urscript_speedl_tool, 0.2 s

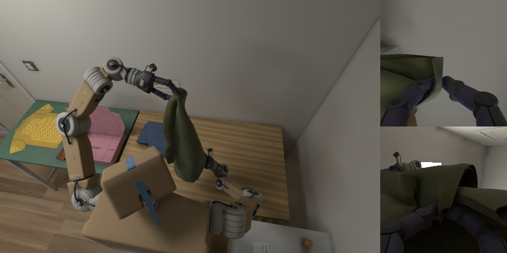R -42 961 556, -70 -70 15, -68 72 15, 0, tips 0 -11 144, 0 5 142. L -71 533 543, 92 28 -29, 26 -96 -8, 0, tips 0 4 147, 0 -11 147. Base. Camera 2144, -4 80 60, 100 5 0

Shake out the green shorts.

speedl(in_tool([0.000, 0.000, 0.000, 0.00, 0.00, 0.00]), a=5) # right
rq_move(255) # right
set_thumb([0.000, 0.000, 0.000]) # right
set_index([0.000, 0.000, 0.000]) # right
speedl(in_tool([0.000, 0.000, 0.000, 0.00, 0.00, 0.00]), a=5) # left
rq_move(255) # left
set_thumb([0.000, 0.000, 0.000]) # left
set_index([0.000, 0.000, 0.000]) # left
set_base([0.000, 0.000, 0.00])
